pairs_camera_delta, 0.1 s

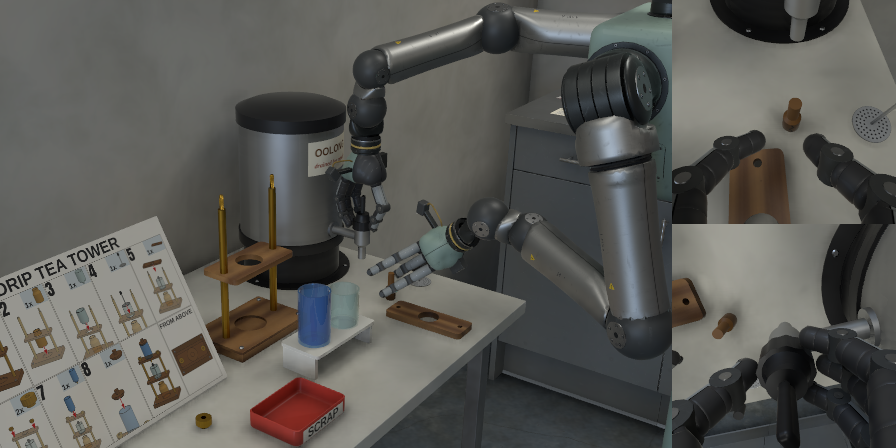R 56 -9 1856, -2 93 38, -70 -28 66, 41, tips 0 -27 145, 23 20 145, 0 31 147, -23 19 145. L 143 88 1790, -55 42 72, 69 -26 67, 27, tips 0 23 145, 23 -103 129, 0 -21 147, -23 -96 135. Base. Camera 1594, 1 -93 -37

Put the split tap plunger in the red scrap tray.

R: position x=-1 y=-1 z=+1 rotation rx=-0.2 ry=-9.9 rz=-3.6 grip=+8 thumb thumb_x=+0 thumb_y=-6 thumb_z=+0 index index_x=+0 index_y=+10 index_z=+1 middle middle_x=+0 middle_y=+6 middle_z=+0 ring ring_x=+0 ring_y=+10 ring_z=+1 | L: position x=+0 y=+0 z=+0 thumb thumb_x=+0 thumb_y=+0 thumb_z=+0 index index_x=+0 index_y=+0 index_z=+0 middle middle_x=+0 middle_y=+0 middle_z=+0 ring ring_x=+0 ring_y=-4 ring_z=-4 | base forward=+0 left=+0 turn_left=+0.0
